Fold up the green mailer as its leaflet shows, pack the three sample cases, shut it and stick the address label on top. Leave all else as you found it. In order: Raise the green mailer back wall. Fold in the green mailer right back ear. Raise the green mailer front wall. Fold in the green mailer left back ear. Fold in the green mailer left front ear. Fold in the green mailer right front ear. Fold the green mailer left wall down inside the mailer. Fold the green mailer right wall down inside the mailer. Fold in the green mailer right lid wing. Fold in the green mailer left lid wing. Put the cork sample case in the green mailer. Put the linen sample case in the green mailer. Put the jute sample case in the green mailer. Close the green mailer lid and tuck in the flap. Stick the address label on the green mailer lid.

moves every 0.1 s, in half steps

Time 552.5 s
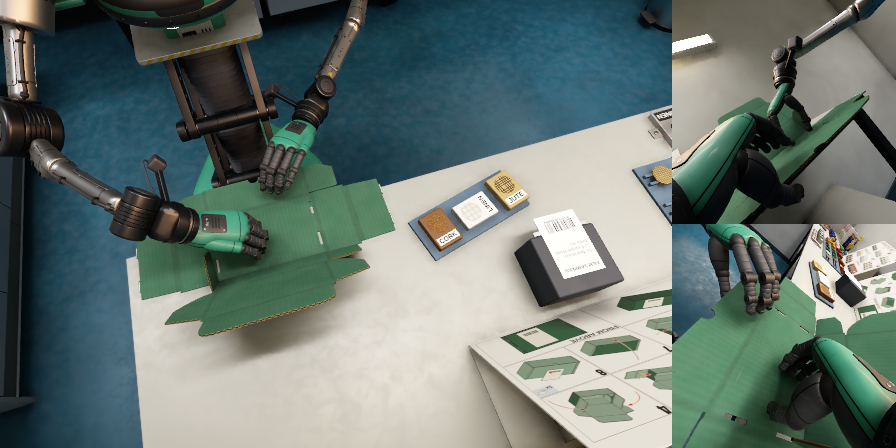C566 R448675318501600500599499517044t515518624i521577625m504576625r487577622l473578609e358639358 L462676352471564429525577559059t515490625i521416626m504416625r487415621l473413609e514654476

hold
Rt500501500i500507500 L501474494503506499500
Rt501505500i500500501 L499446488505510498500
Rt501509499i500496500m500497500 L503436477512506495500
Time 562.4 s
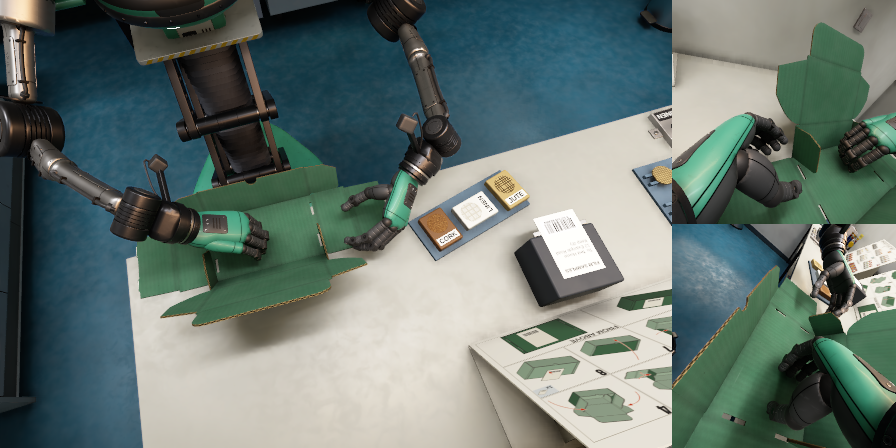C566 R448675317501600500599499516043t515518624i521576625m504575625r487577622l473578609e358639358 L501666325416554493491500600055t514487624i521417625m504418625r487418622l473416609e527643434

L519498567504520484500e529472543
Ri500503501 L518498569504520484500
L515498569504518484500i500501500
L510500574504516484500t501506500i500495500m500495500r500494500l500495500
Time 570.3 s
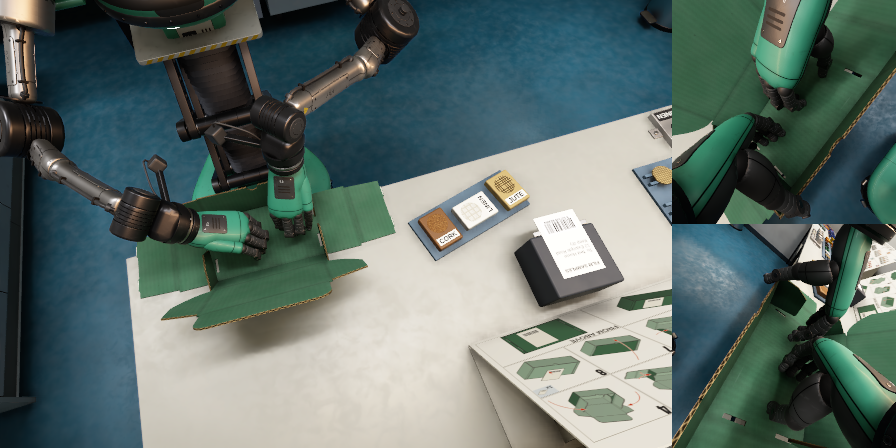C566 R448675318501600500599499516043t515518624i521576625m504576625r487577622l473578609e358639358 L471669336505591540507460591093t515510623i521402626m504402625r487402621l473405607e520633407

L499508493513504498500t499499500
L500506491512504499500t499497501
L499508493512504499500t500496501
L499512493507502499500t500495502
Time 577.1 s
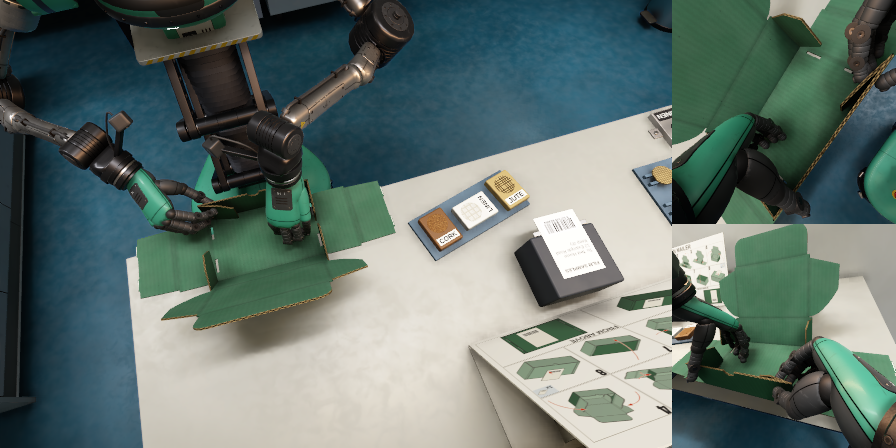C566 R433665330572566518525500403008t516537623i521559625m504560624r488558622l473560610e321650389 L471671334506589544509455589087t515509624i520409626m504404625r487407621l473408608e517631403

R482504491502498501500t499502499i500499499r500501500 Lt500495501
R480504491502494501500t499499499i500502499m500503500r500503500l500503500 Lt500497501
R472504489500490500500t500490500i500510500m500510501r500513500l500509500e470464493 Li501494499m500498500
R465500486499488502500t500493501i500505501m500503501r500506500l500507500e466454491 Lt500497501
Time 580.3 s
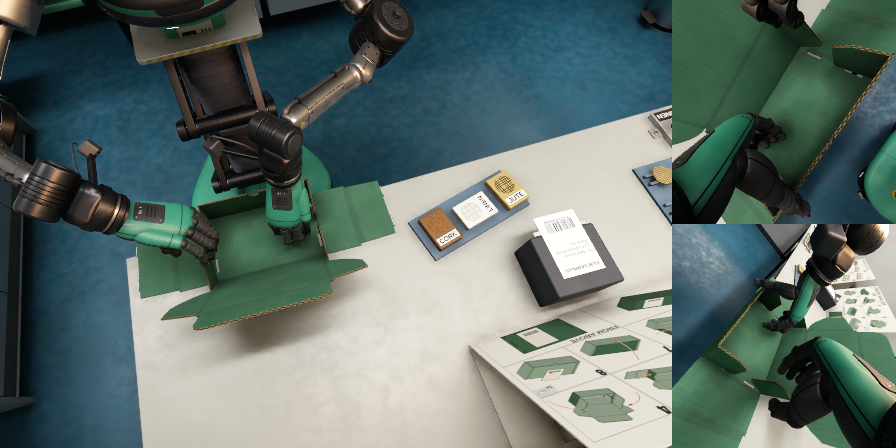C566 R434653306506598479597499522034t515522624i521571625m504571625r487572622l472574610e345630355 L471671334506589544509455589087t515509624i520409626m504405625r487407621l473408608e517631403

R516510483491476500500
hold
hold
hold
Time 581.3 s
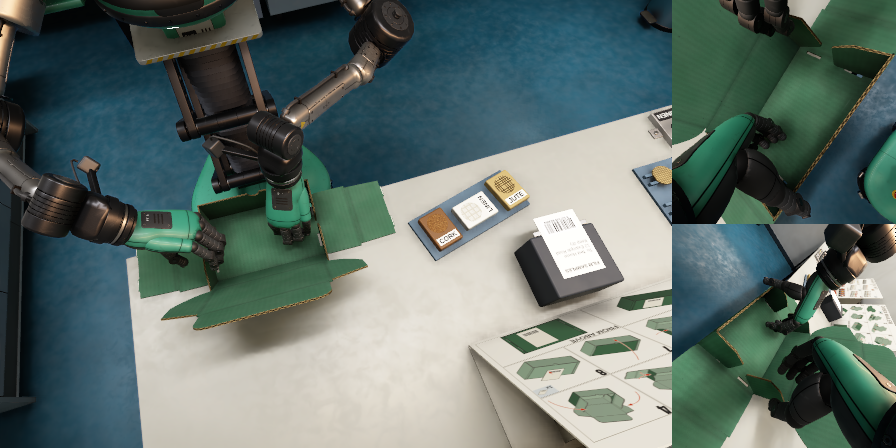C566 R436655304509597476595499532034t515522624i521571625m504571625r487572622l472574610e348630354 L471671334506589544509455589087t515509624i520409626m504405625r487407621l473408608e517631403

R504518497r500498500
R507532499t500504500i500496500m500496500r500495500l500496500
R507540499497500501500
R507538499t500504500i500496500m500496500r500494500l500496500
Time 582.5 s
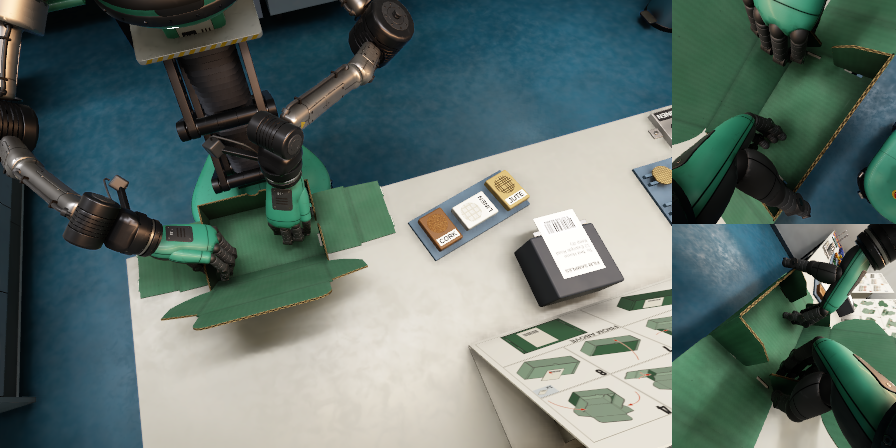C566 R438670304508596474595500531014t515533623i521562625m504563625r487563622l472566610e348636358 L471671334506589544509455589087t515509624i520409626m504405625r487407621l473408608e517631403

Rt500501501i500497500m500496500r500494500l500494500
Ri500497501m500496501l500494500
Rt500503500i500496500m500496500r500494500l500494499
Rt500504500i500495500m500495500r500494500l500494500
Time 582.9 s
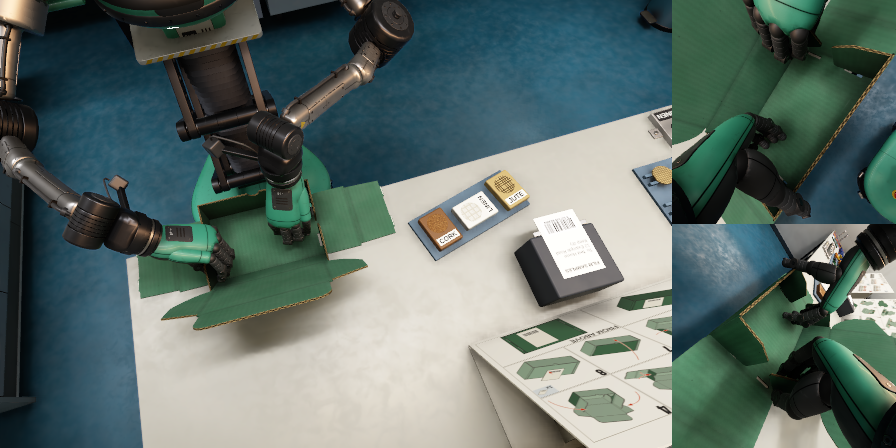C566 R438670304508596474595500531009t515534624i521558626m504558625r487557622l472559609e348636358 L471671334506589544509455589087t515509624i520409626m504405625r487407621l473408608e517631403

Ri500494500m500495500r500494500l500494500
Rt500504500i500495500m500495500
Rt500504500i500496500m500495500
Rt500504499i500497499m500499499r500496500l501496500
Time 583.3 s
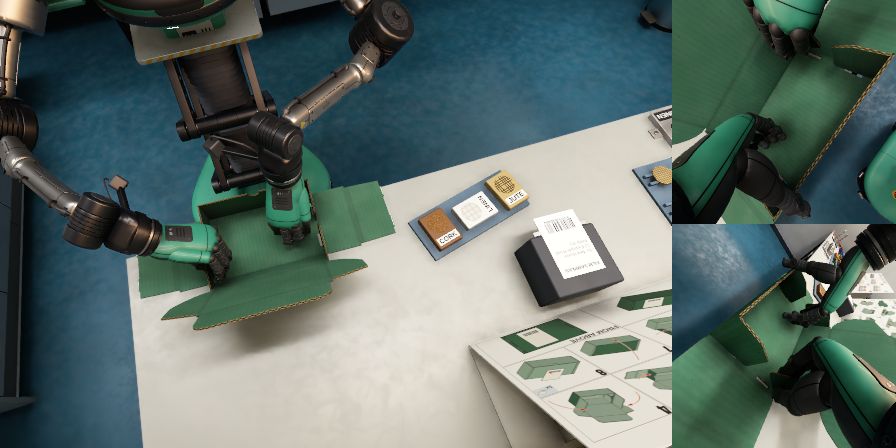C566 R438670304508596474595500531001t515537625i521553626m504552626r487551622l472554609e348636358 L471671334506589544509455589087t515509624i520409626m504405625r487407621l473408608e517631403

Rt501511496i499493497m500498498
Rt502519492i499490495m500497497
Rt502520491i499489495m500496498r501496498
Rt502520492i499488495m500495498r501495497l500499500
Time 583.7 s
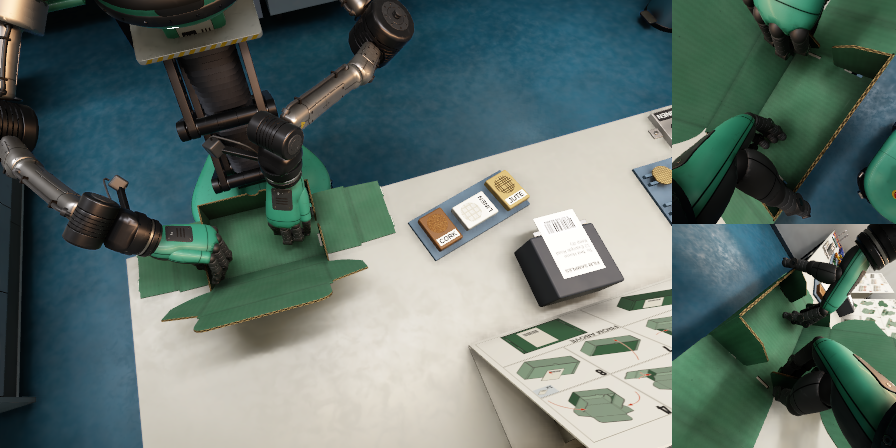C566 R438670304508596474595500531000t516540624i521553625m504552624r487550623l473550610e348636358 L471671334506589544509455589087t515509624i520409626m504405625r487407621l473408608e517631403

Ri499487495
hold
Rm501496498
hold
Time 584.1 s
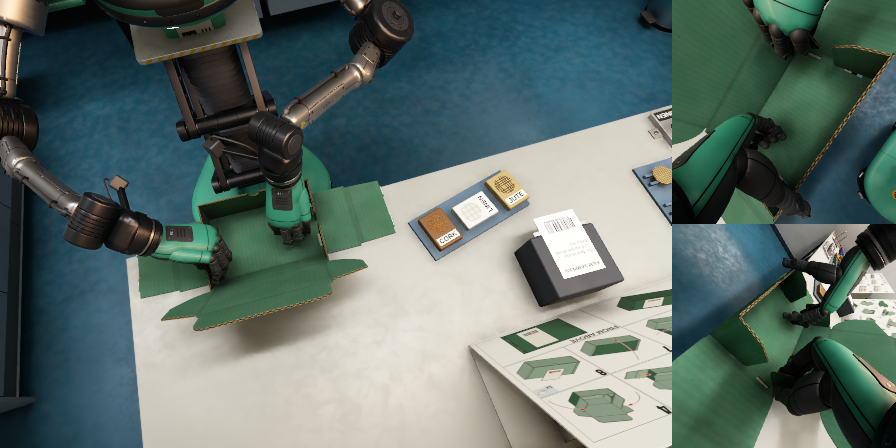C566 R438670304508596474595500531000t516539624i521552626m504551625r487549622l473549610e348636358 L471671334506589544509455589087t515509624i520409626m504405625r487407621l473408608e517631403

hold
R501502498498502499500
R501506503488508496500e475502509
R502510508476512494500
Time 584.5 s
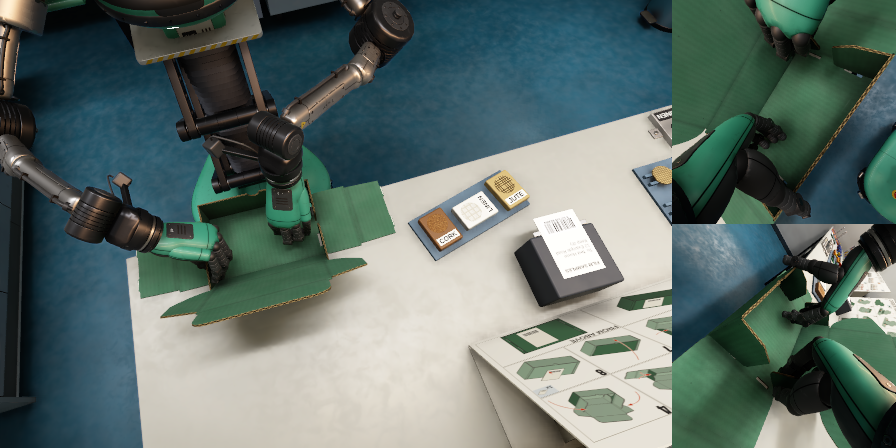C566 R438671304509595470596500529000t516539624i521552626m504551625r487549622l473549610e346636358 L471671334506589544509455589087t515509624i520409626m504405625r487407621l473408608e517631403

R503514511470514493500
R503514511468516492500
R504516509469514490500
R502518508469512490500r502495498l500498499
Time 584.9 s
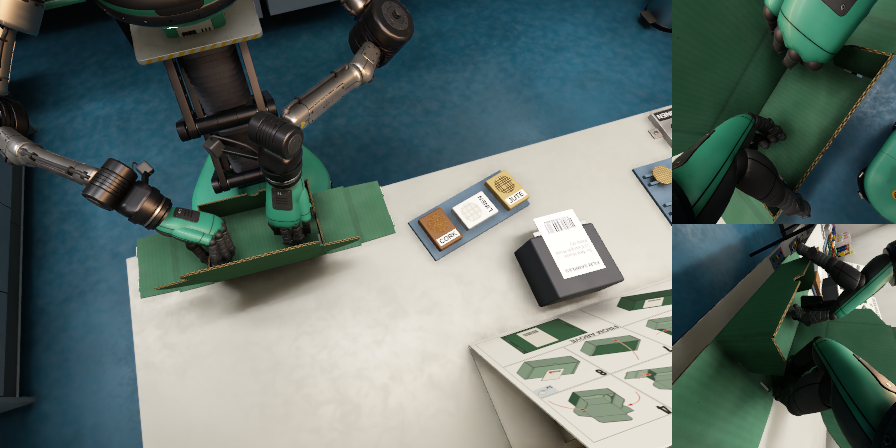C566 R438672306509585448598501518000t516539624i521552626m504551625r487549622l472550610e339639364 L471671334506589544509455589087t515509624i520409626m504405625r487407621l473408608e517631403

R501520507468508492500
R501522507469502495500
R501522503475500496500
R500520500481500497500
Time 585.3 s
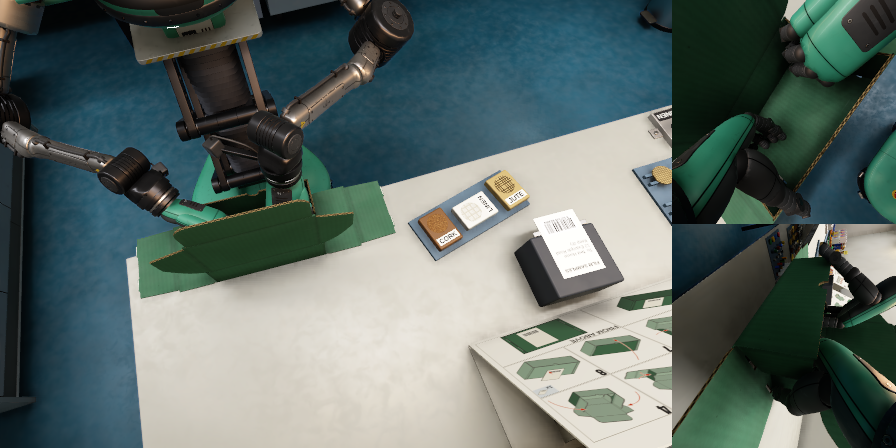C566 R438674307511570429599499515000t516539624i521552625m504551624r488549622l472548609e334644370 L471671334506589544509455589088t515509624i520409626m504404625r487407621l473408608e517631403

R498524499483500498500t501520492m500497499r500497498l501500500
R499526497485500499500
R499526497
hold
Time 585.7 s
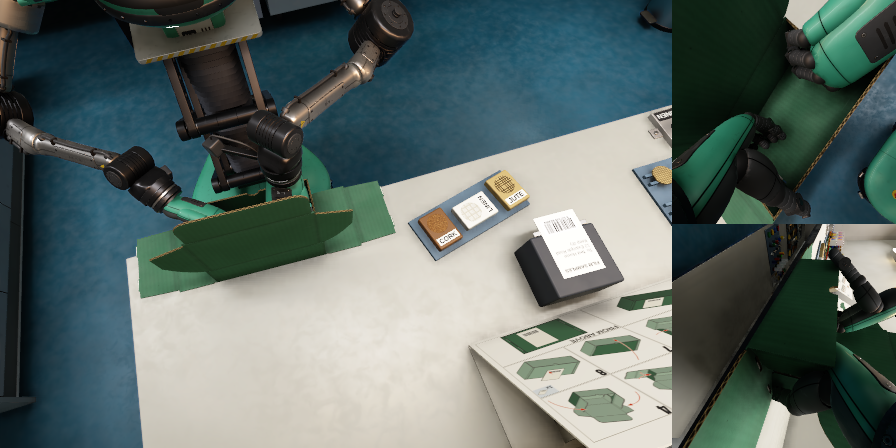C566 R438674308513562423599499516000t515538624i521551625m504551625r487549622l473549609e333646373 L471671334506590544509455589088t515509624i520408626m504404625r487407621l473408608e517631403

hold
Rm500496498r501497499 L503518504i501494500m500498501r500499500l499498499
L503508504t500497501i501493500m500497501r500496501l499495498
L503498504t500498500i501492499m500497500r500493501l499493497
L501484503504502500500i501493499m500497500r500493500l499493497
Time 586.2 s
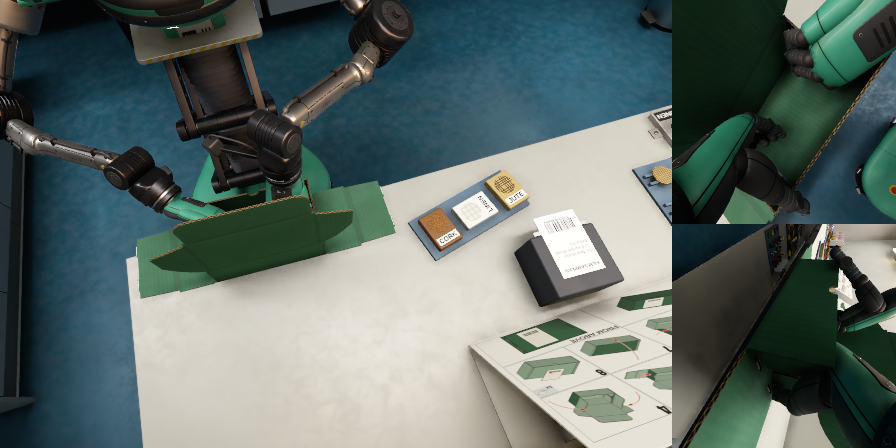C566 R439674308513562423599499516000t515538624i520551625m504550625r487548622l473549609e333646373 L471670335507588546509453588089t515507625i520404626m504401625r487403622l472404607e517631403

L500454504489506503500i501494499l500495498
L502430510475510505500t500498500i500502500m500504500r500502500l500503501
R498524495501502503500 L511432517471516507500t500494500i500505500m500506500r500505500
L522446519475522509500i500505500m500506500l500504502
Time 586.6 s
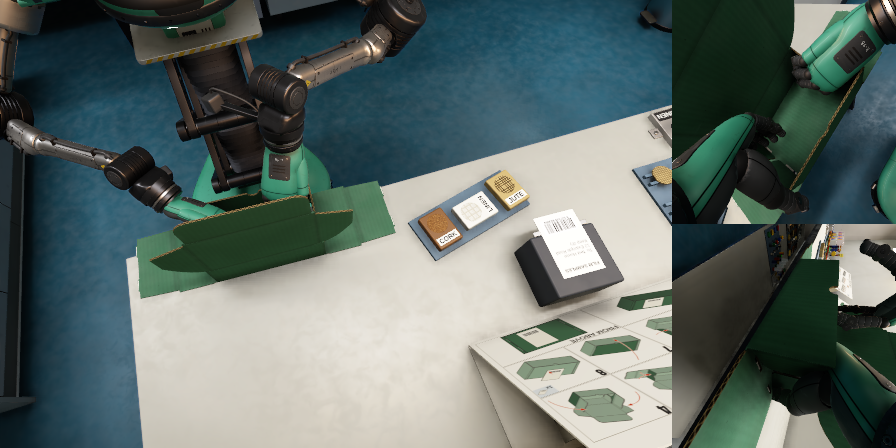C566 R439674308513562423599499516000t515538624i520551625m504550625r487548622l473549609e333646373 L472657337507595530519470593083t516502624i521404626m504404625r487403622l473408608e523629408

L537468520479528509500t499495500i500504500m500505500r500504500
L548486521482532508500t499498500i500502500m500501500r500505500
L556496523485534508500t500494500i500503500m500502500
L557496524485534508500t500498500r500501500
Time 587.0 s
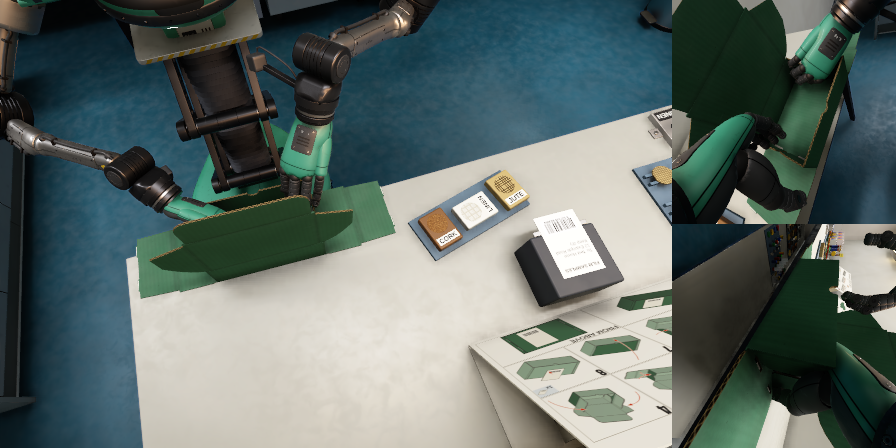C566 R439674308513562423599499516000t515538624i520551625m504550625r487548622l473549609e333646373 L482653342506599514542484589074t515497624i521407625m504408625r487408622l472407608e532628421

L557498524486534509500t500495500i500502500m500502500r500501500
L556500523485534510500t500497500i500502500m500503500r500503500l500503501
L555504520483528516500t500495500i500505500m499505500r500505500l500505501
L554508518480522521500t500495500m499505500r500505500l500503501
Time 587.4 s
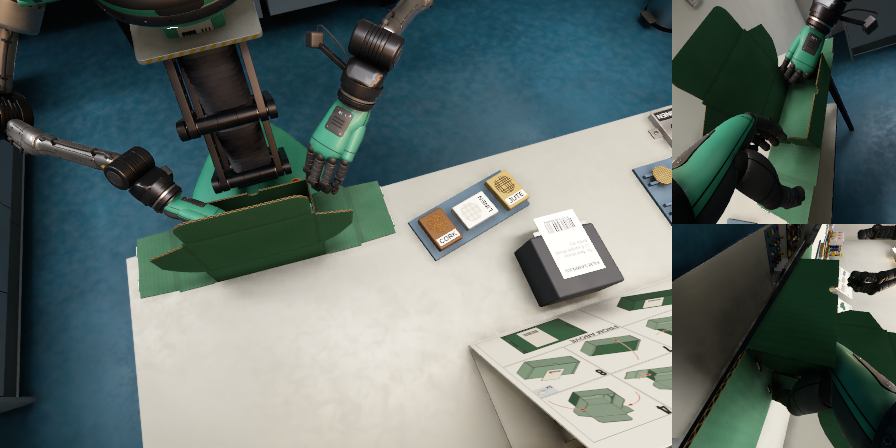C566 R439674308513562423599499516000t515538624i520551625m504550625r487548622l473549609e333646373 L493653347499600500562501579066t515493624i521412625m504412625r487412622l473411609e539625438

L553510515479516527500i500505500m500505500r500505500l500505500
L552512512479514530500i500505500m500504500r500504500e512476570
L551516511479514530500t500496500i500502500m500501500
L551518511478514529500t500499500i500502500m500502500
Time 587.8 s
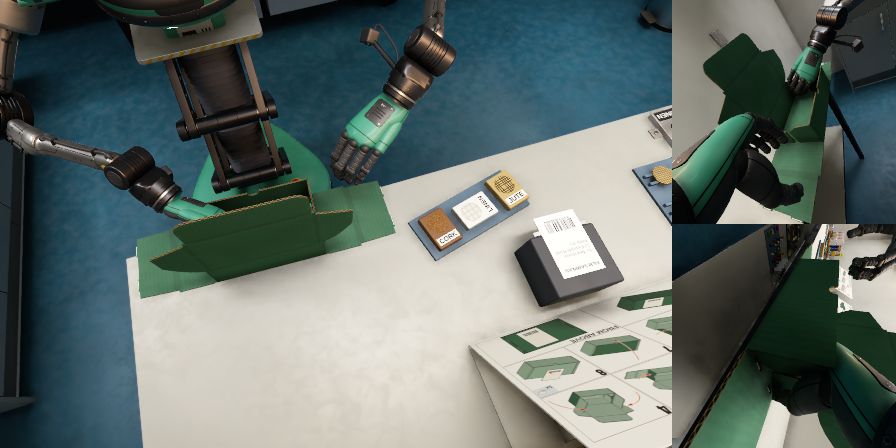C566 R439674308513562423599499516000t515538624i520551625m504550625r487548622l473549609e333646373 L502654349480597487567523571058t515489624i521416625m504416625r487416622l473415609e541620452

L544522510477512531500t500496500i500502500
L539526507479508532500t500501500i500501500
L531532505482502533500
L525538504483496536500
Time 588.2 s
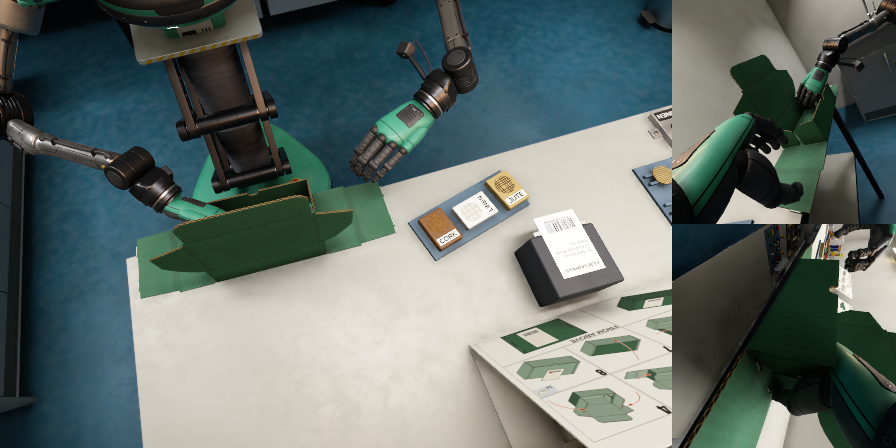C566 R439674308513562423599499516000t515538624i520551625m504550625r487548622l473549609e333646373 L511660351455585473560551562056t515488624i521417625m504417625r487416622l473415609e539624458

L520544504483494536500
L517544502485496533500
L511528501491498520500
L504512497
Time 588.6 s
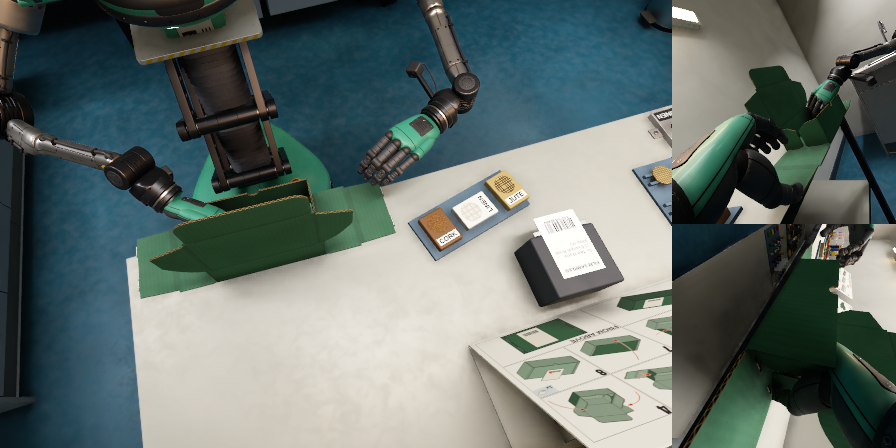C566 R439674308513562423599499516000t515538624i520550625m504550624r487548622l473549609e333646373 L513666352441572464546567558056t515489624i521417625m504417625r487417622l473415609e534636460

hold
hold
hold
hold
L499534497495502502500
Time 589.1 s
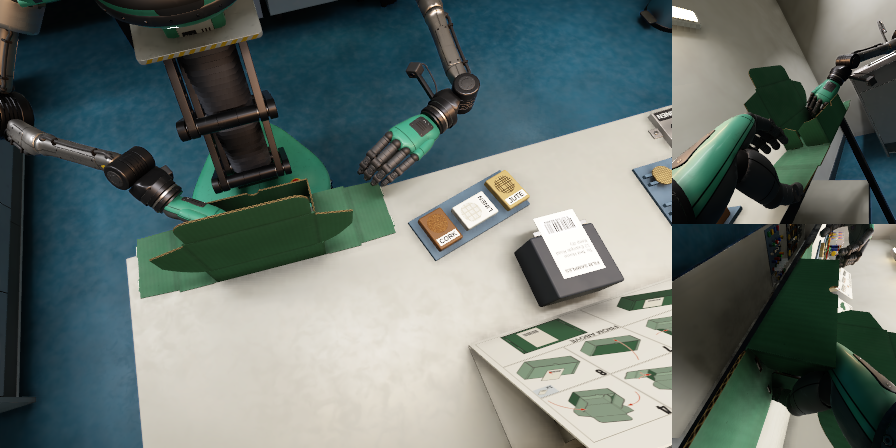C566 R439674308513562423599499515000t515538624i520551625m504550624r487548622l473549609e333646373 L513666352441572464546567558056t515489624i521417625m504417625r487416622l473415609e534636459

L498564495488502505500
L491560486490502506500
L488534475495502502500
L487508470
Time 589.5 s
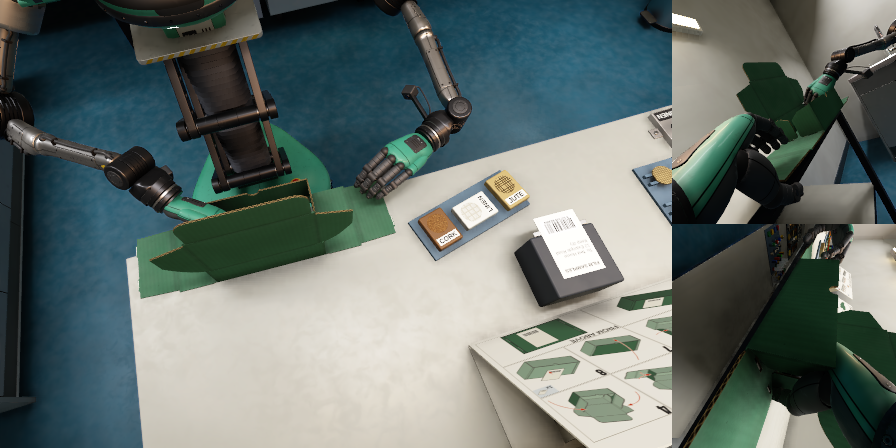C566 R439674308513562423599499515000t515538624i520551625m504550624r487548622l473549609e333646373 L511677349438568460546572552056t515489624i521417625m504417625r487417622l473415609e529644455

L486484472
L487458477
L489442483
L483434486499504497500
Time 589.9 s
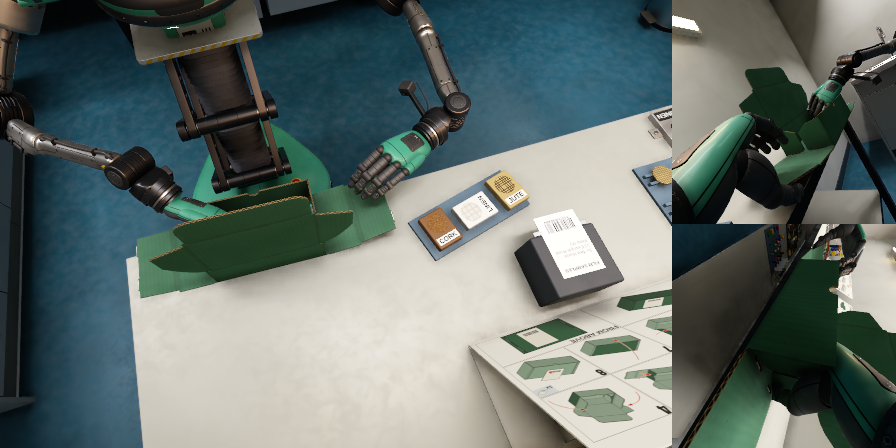C566 R439674308513562423599499515000t515538624i520551625m504550624r487548622l473549609e333646373 L508667345439568460546572552058t515490624i521417625m504417625r487417622l473415609e530643453

L474436486498506495500
L466440484497506494500e516476495
L458444482497504494500
L450450482497506494500t500498500
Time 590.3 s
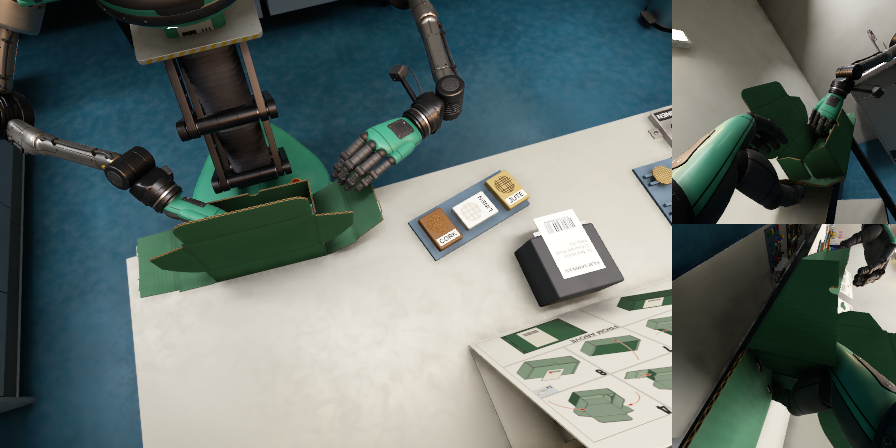C566 R439674308513562423599499515000t515538624i520551625m504550624r487548622l473549609e333646373 L500654343441571461552570549059t515491624i521417625m504417625r487417622l473415609e533638452

L444456481497506494500t500497500
L441466479497506494500
L436472479497506494500
L434480478497506494500t500497500
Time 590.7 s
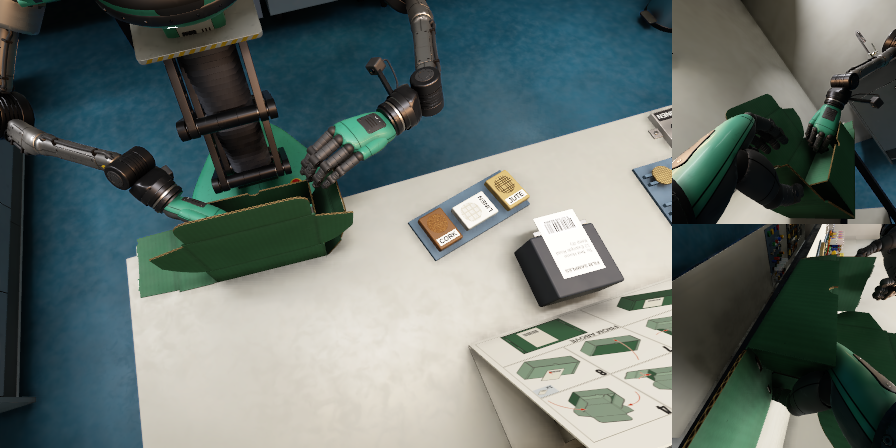C566 R439674308513562423599499515000t515538624i520551625m504550624r487548622l473549609e333646373 L489647340442572462557569545057t515490624i521417625m504417625r487417622l473415609e534637448

L433486477497504494500e497502471
L435496477498506492500e497502467
L440508477498508490500e495504463
L448520479499506488500
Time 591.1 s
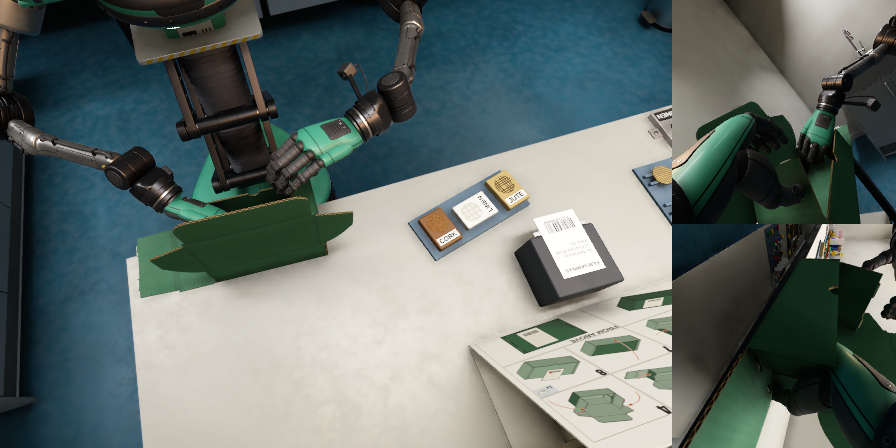C566 R439674308513562423599499515000t515538624i520551625m504550624r487548622l473549609e333647373 L474647335446576464564565540059t515491624i521417625m504417625r487417622l473415609e533638441

L458526482498504490500
L471524487499502493500
L486518492t501496500
L496512495
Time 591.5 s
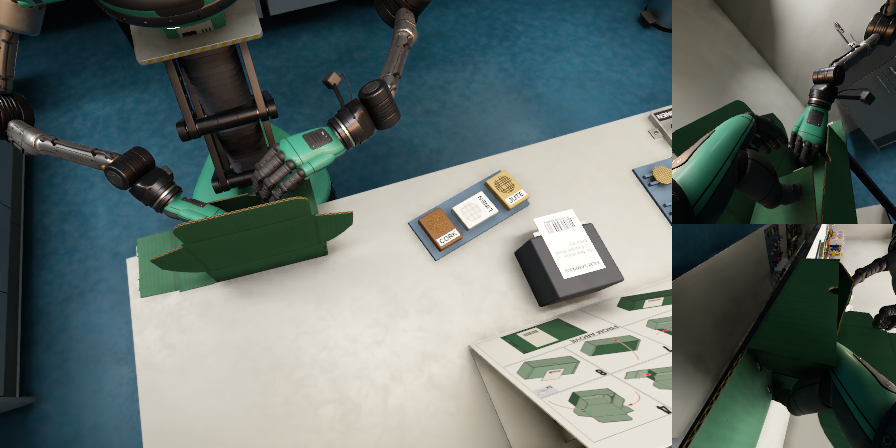C566 R439674308513562423599499515000t515538624i520551625m504550624r487548622l473549609e333647373 L469650334449578464568562539056t514488624i521417625m504417625r487417622l473415609e531639437

L504508497500500500500
L534492505497500501500t501500501
L569478512494502503500t501500500i500502500m500502500r500502500l500502500
L590474514493502505500
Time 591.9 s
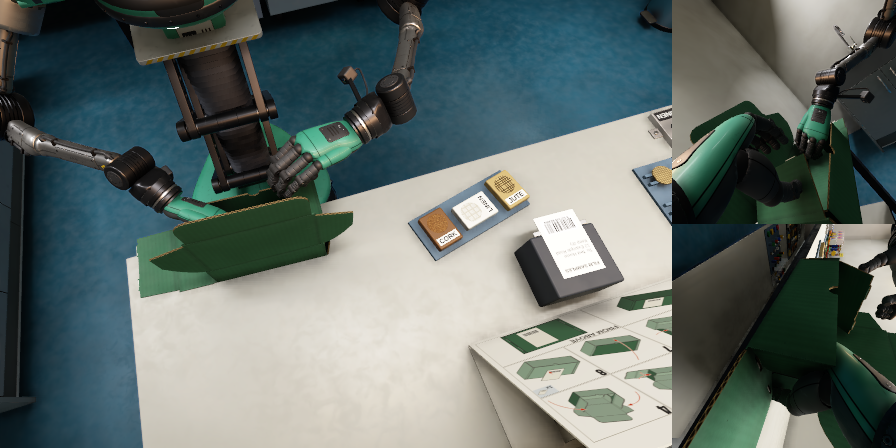C566 R439674308513562423599499515000t515538624i520551625m504550624r487548622l473549609e333647373 L478647336448577462568564537052t515486624i521418625m504418625r487417622l473416609e532638440

L598480512493502505500t500499500i500502500m500502500r500502500l500504500
L604488508495502504500t500498500m500500501r500503500e509486516
L608498506495502504500t500492500i500504500m500501500r500503500e508486506
L612502503t501486498i500507499m500504499
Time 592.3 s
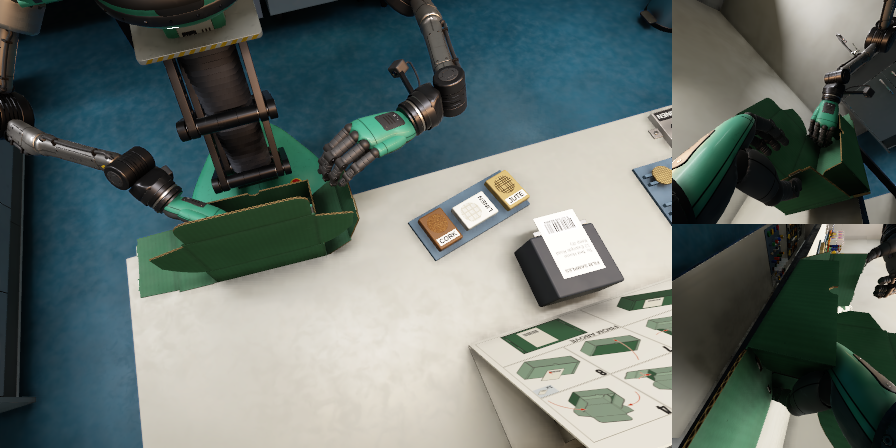C566 R439674308513562423599499515000t515538624i520551625m504550624r487548622l473549609e333646373 L497645338446574460566567533049t515483624i521420625m504419626r487420622l473419609e534636444

L609510504t501483497i500509499m500506499
L591528499499500502500t499506500i500499500m500501500
L568548491
L538574480
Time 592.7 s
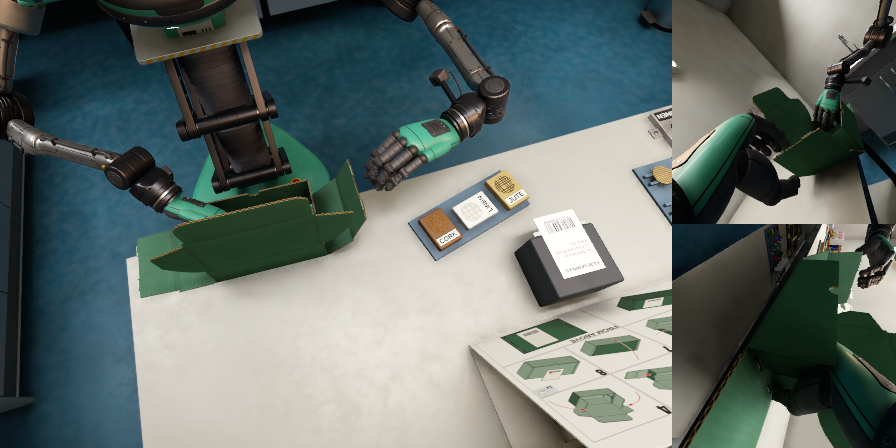C566 R439674308513562423599499515000t515538624i520551625m504550624r487548622l473549609e333646373 L517652338445572459565568532044t515482624i521423625m504422625r487421622l473419609e533636440

L513588475
L501562482e487512477
L499524493e499500493
hold
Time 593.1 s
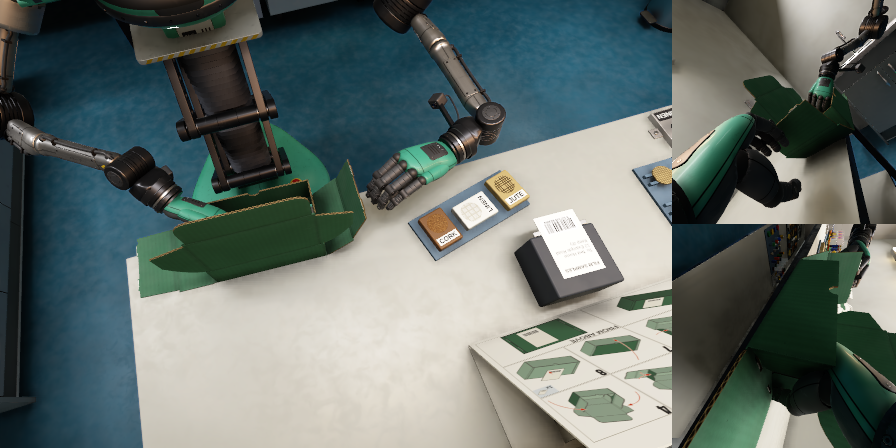C566 R439674308513562423599499515000t515538624i520551625m504550624r487548622l473549609e333646373 L517663335445573459565568532047t514484624i521422625m504422625r487421622l473420609e531639435

hold
L475500487496502498500
L451500476494502499500
L439500474495502502500
